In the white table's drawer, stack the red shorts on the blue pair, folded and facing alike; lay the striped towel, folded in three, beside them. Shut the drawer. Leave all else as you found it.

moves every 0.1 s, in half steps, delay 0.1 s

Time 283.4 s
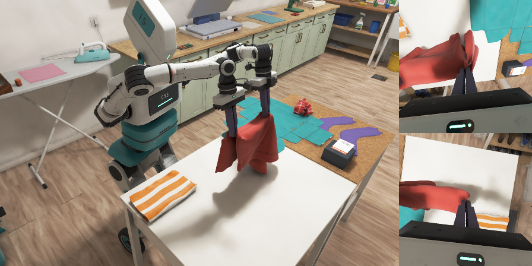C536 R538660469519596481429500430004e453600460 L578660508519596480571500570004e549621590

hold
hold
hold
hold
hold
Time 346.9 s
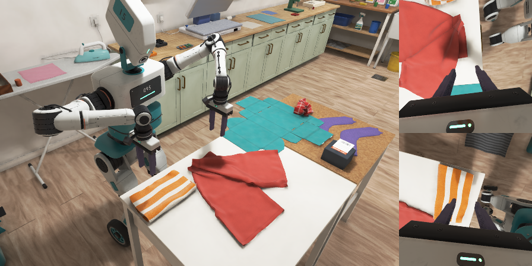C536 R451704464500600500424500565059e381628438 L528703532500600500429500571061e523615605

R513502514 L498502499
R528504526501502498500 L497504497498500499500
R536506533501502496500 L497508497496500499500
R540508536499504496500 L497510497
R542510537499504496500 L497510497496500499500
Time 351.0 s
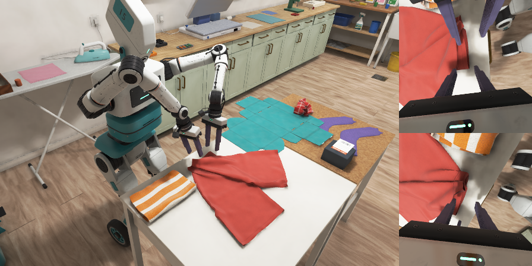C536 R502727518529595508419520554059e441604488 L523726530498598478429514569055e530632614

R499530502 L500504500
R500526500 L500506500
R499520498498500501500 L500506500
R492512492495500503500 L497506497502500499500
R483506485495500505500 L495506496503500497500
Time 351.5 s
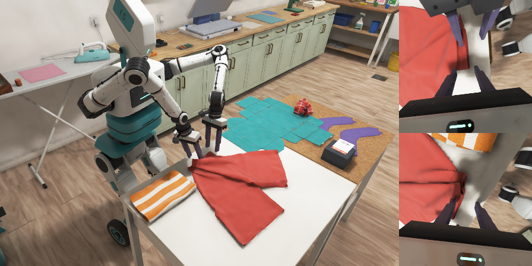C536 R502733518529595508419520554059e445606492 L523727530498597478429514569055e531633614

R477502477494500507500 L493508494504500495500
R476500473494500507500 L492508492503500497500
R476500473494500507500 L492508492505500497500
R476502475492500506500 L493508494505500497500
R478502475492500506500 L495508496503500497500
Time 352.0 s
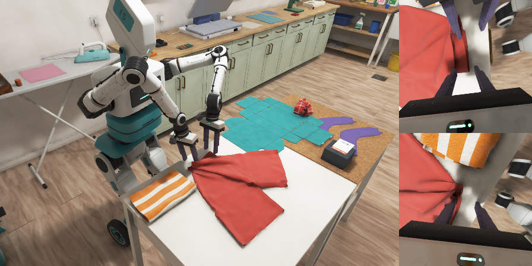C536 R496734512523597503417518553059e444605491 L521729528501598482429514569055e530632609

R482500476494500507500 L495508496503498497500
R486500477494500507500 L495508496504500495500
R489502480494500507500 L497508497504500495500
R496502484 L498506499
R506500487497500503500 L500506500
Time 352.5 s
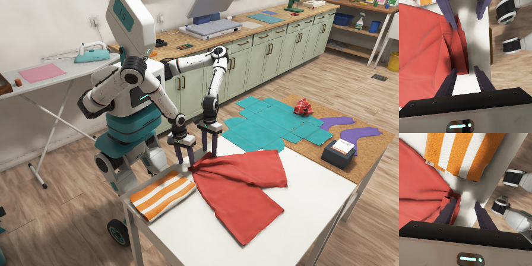C536 R491734506518598497416517552059e443605489 L520732527505599485429515569055e530632604

R511500484497500503500 L501506498
R513500485497500503500 L501508498
R515500483 L498506499
R515500483498500501500 L498506499
hold
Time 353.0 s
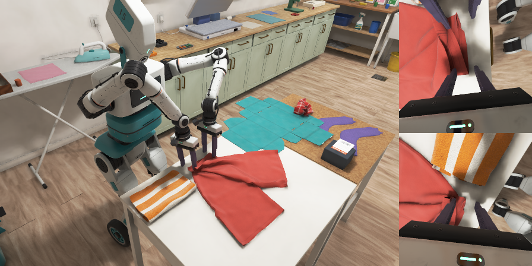C536 R494734502515599495416516552059e443607486 L520733527505599484429515569055e530632603

hold
R500500500
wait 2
R500492500
R499484502501500502500
R497480503
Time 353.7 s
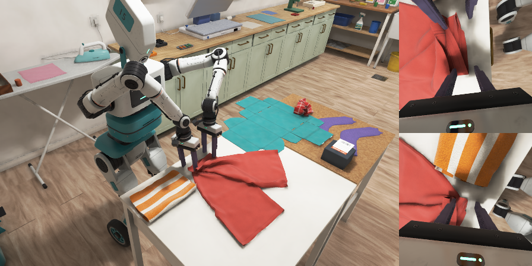C536 R495733501515599495416516552059e443607485 L519734527505599484429515569055e530633602

R498478501503500503503
R501474502
R504472501503500503506
R504472499
R505474497503500503518
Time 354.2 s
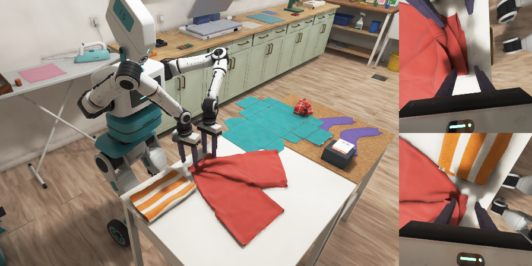C536 R495727501513599497415512552059e440606481 L519734527505599484429515569055e530633602

R507484496
R512494495501500502516
R515500492501500502500
R518502488501500502512
R518504488 L500500500
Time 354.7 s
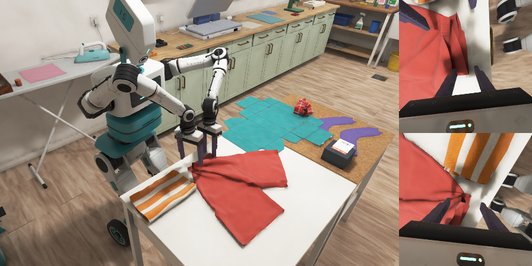C536 R498723500511599499415510552093e439607477 L519734527505599484429515569055e530633602

R518502488
R510502493
hold
hold
hold
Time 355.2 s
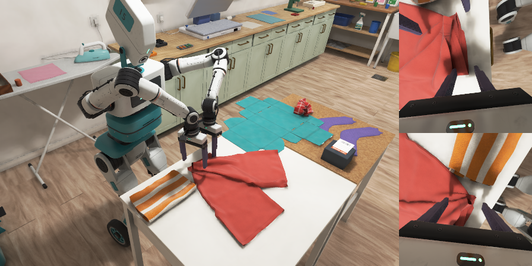C536 R501724498510600499415509552105e440610476 L519734527505599484429515569055e530633603

R501506504500500500490
R502514509500500500478 L500502500502500501500
R502518509498500499500
R500520508498500499470 L500502500
R498522508498500499500 L501502502
R498524506498500499500
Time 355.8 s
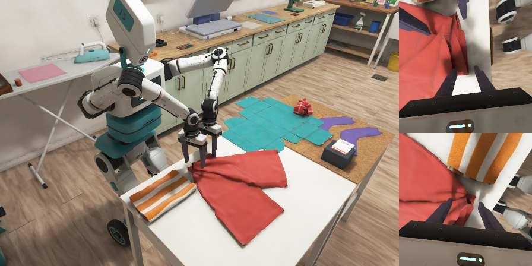C536 R501727499510599499415509552075e442611478 L519734527505599485429514569055e530633602

R499524504498500499500 L500504500
R500522500499500498500
R500520500 L500504500
R499518502
R500510500498500499500 L500502500
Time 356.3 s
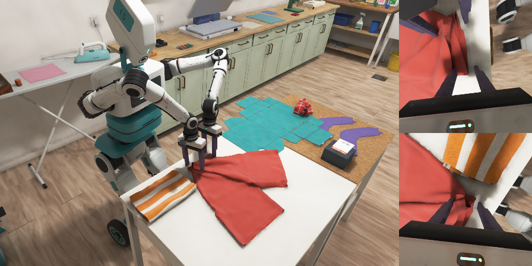C536 R501733500511599497415511552075e445613481 L520735527505599485429514569055e530633602

hold
R500500500
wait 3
R500502500 L500502500
R500504500 L500504500
R500506500 L500506500
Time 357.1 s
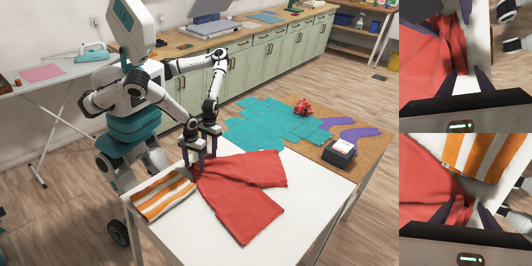C536 R501735500511599496415512552075e446613482 L520735527505599485429514569055e531633602

R502506501
L501504498
R502504499
R502504499500500500490 L501504498500500500493
hold
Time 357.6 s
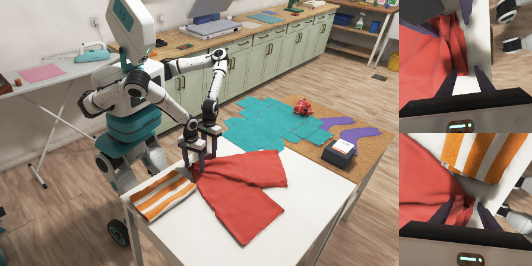C536 R501736500511599496415511552075e447614482 L519735527505599486429514569055e531634601

hold
hold
L502504499
hold
hold
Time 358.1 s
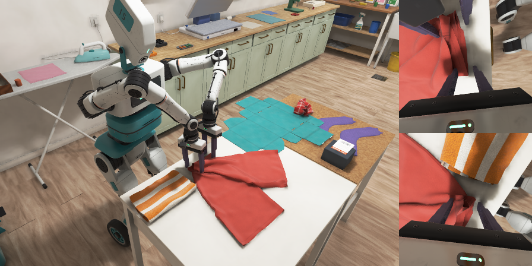C536 R501736500511599496415511552075e447614482 L520736527505599486429514569048e531634601

L501506498
R502504499500500500489 L502506499500502500492
L505506495
R503502497500500500490 L508506494500500500484
R505504495 L508504492
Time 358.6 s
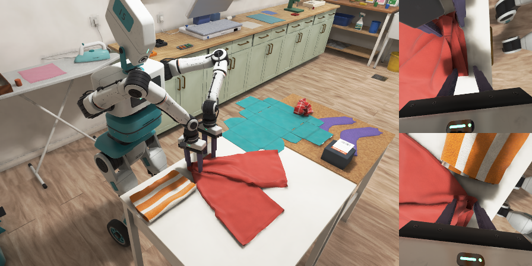C536 R501736500511599496415511552054e447614482 L520736527504599486430513570048e531634601

R505506497502500501490 L506504493498500499492
R505504497500500500490 L506504493
R503506497499500502490 L505504495500500500490
R505506497499500502490 L505504495500500500490
R502506499501500502490 L505506495501500502494
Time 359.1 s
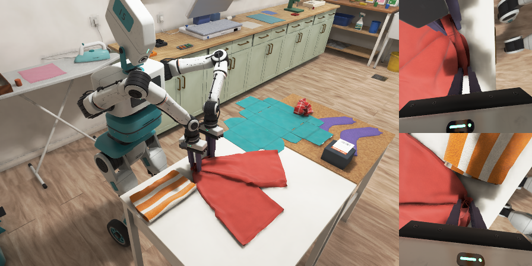C536 R503736499512599496416512552025e447615481 L522736525505599485430514570014e531635600

R503508497502500501490 L507506496
R503510497499500502491 L507506496500500500495
R504508495499500502492 L507506496500500500495
R501512496499500502494 L507508496
R499512496501500502495 L507506496
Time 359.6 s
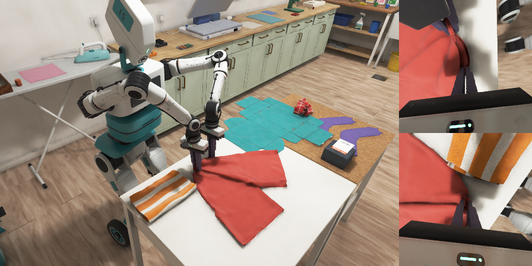C536 R504735499512599496416513552011e447615481 L523736524505599485430514570005e531635600

R499510498499498504494 L505506497
R499510498499500504495 L505508497502500501490
R496510499499500502495
R496510499501500502495
hold
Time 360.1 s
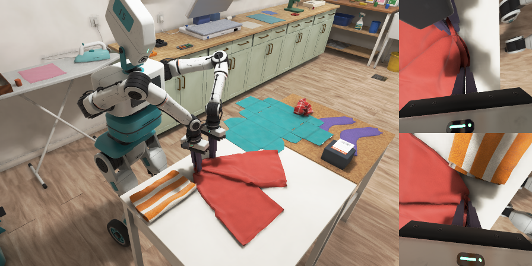C536 R505735498512599496415513552010e447615480 L524736523505599485430514570004e531636599

hold
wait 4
R496506499 L501502502
R496500499 L502498501
R499494498 L502492499
R501488496 L503484497
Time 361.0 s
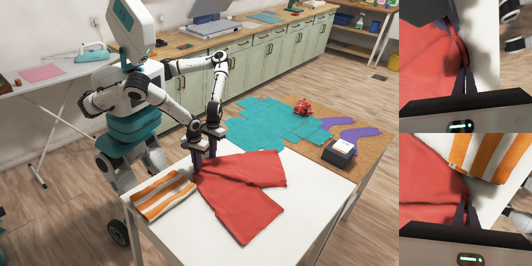C536 R505734498512599497415512552009e447615480 L524735523504599486430513570004e531636599

R504478495 L505476495
R506470493 L506472493
R508466492 L508468494
R509462490 L510464493
R509460490 L509460490
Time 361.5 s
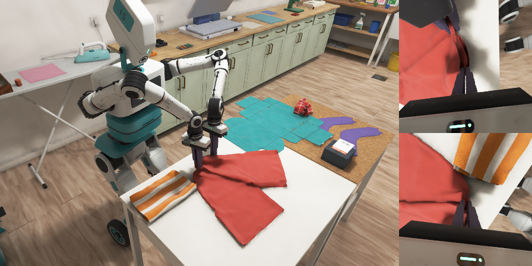C536 R506728497511599497415511552009e444613478 L525729521504599486430513570004e530633600

R510462493 L509462490
R506476493 L505476495
Le496490499
hold
hold
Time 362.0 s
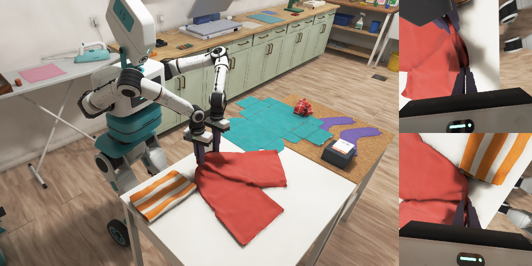C536 R508721495511599497415511552009e442611477 L527721520504599486430513570004e529630600

hold
R505486497499502498500 L506486493499500498500
R510472493497504495500 L514468487497500497500
R511462489496504493500 L516458486497498497500
R511460489496504493500 L516458486497498497500
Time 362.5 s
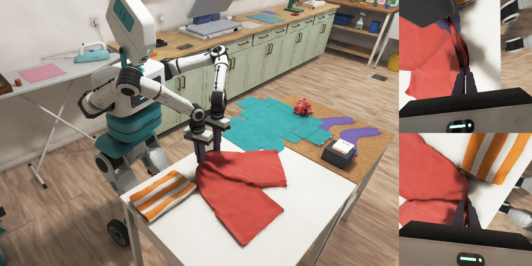C536 R509718494513599496416513553009e441609477 L528718518506599484430515570004e529629600

R511460489497504495500 L517456484495500496500
R514458487497506495500 L517454484495500496500
R514454487498506493500 L519452485495498496500e492480500
R514452487496506493500 L519450485495498496500e490478497
R514450485496506493500 L519448483495500496500
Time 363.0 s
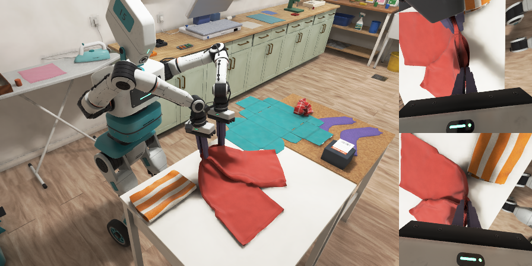C536 R512706491518598492420519556009e436604478 L533706514509598480430520568004e527625601

R516450486496506493500 L519446483495500496500
R517448484496506493500 L519444483495500495500
R517444484494504492500 L519442483494500492500
R517442484493502490500 L519440483494498492500e488478499
R519440483492502492500 L519440483492498492500e488476499
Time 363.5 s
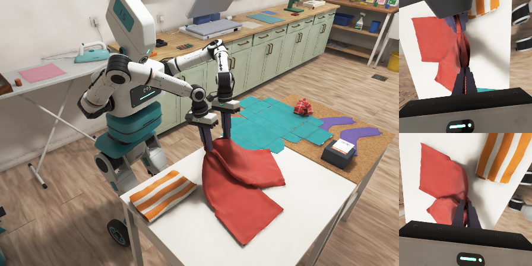C536 R516692487524596487424527559009e432599480 L538691509513596475431526567004e525621601

R519438483492502492500 L519438483492498492500e488478497
R519438483492500492500 L519438483492498492500e490482499
R519436483490500491500 L519436483492500492500e488482499
R519434483492502492500 L519434483492500492500e488482497
R521432483492502492500e495498496 L519434483492498492500e488480497
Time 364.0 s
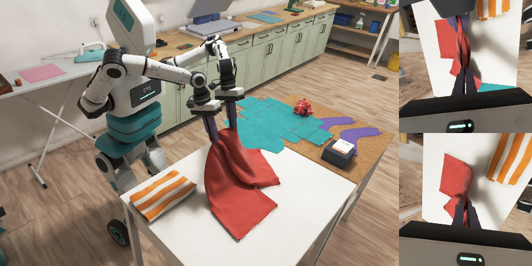C536 R522675482531593480427537558009e428595483 L543674504520593469432536564004e522615600

R521434483492500492500e496500491 L521436483490498491500e487480494
R520436481490500491500 L519436483490500491500
R519432483491502489500 L519434485492500492500
R519432485491502489500 L519434485491498489500
R519434485489502489500e498498501 L517434482489498487500
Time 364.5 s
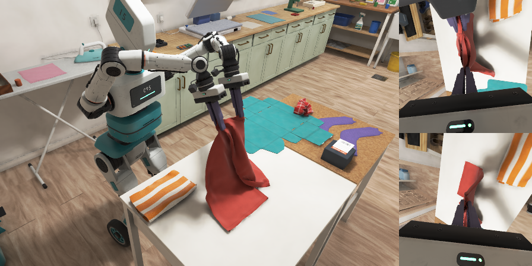C536 R527657477538588472431547555009e427594484 L549656500526589462434545560004e519611598

R517434484487502488500 L517434484489498487500
R517434484487502486500 L516434486489498489500
R516434486487500486500 L518436486487498488500e485482500
R516436486489500489500 L516438486487498488500e484480500
R516438486489502489500 L516438486489498489500
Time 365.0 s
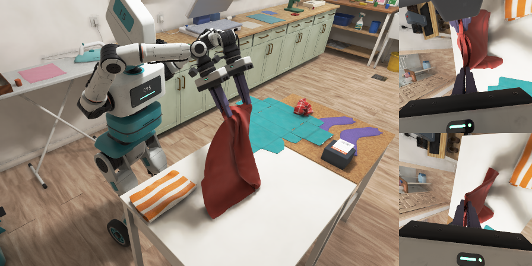C536 R532640473546580463437559550009e426593486 L553638495536581454439558554004e515607597

R516440486489502489500e504502501 L516438486491498489500
R514442487489500489500 L514442487491498489500
R513444485491502489500 L512444487489500489500
R511444489489502489500 L513444489489500489500
R513444491489500489500 L513446491491498489500
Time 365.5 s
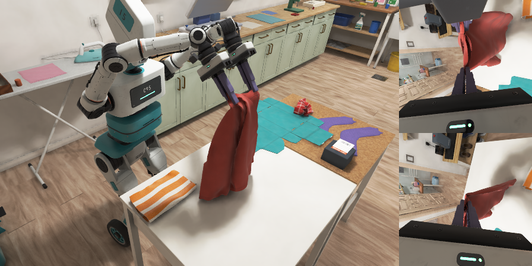C536 R536624469553572455444569545009e428593488 L557622491544572447444568547004e512603595

R511446489491500489500 L511450489491498489500
R510450488491502489500 L510452488491498489500e485488494
R511452491490502491500 L511452491490498491500e485488494
R508456492492500492500 L508456492492498492500
R505474495495500495500 L505474495495500495500
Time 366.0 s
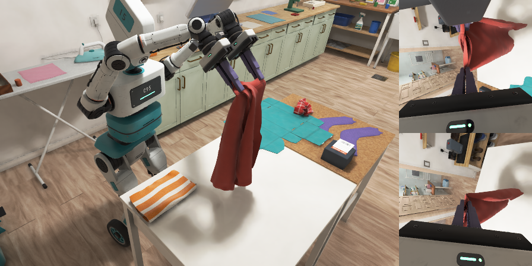C536 R539610466558563449451578539009e429592492 L560608489551564442450577540004e509601592

hold
L502498501
R500498500
hold
hold
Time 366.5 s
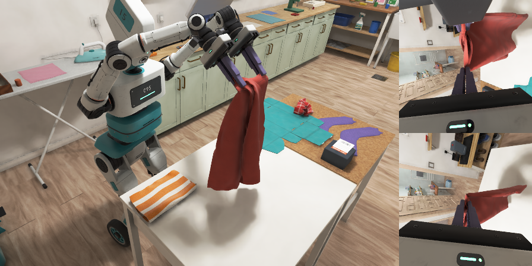C536 R539607465559561447452579538009e429592493 L561605488552561440452579539004e508600591

hold
L500500500
hold
hold
hold
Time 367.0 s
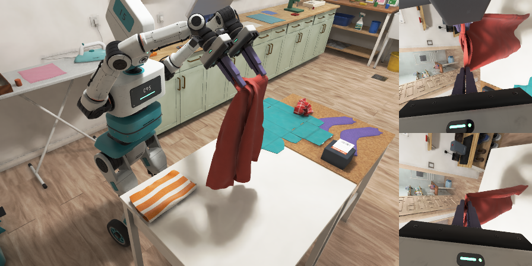C536 R539607465559561448452579538009e429592493 L561605488552561440452578539004e508600591

hold
hold
hold
hold
hold
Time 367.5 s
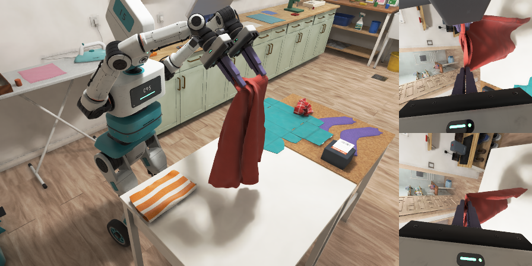C536 R539607465559561448452579538009e429592493 L561605488552561440452578539004e508600591

hold
hold
hold
hold
hold
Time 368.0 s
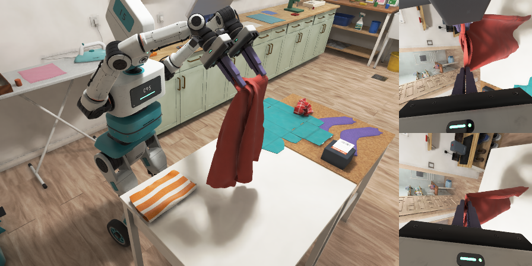C536 R539607465559561448452579538009e429592493 L561605488552561440452578539004e508600591

hold
hold
hold
hold
hold
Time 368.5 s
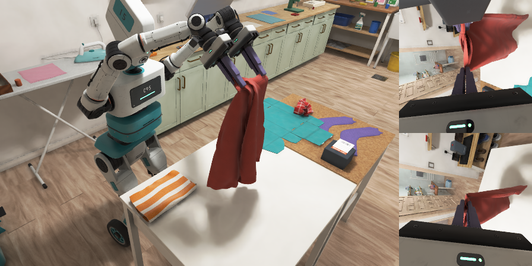C536 R539607465559561448452579538009e429592493 L561605488552561440452578539004e508600591

hold
hold
hold
hold
hold
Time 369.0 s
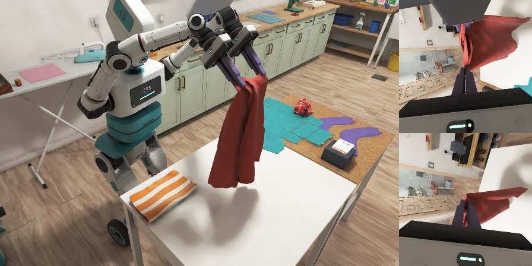C536 R539607465559561448452579538009e429592493 L561605488552561440452578539004e508600591

hold
hold
hold
hold
hold
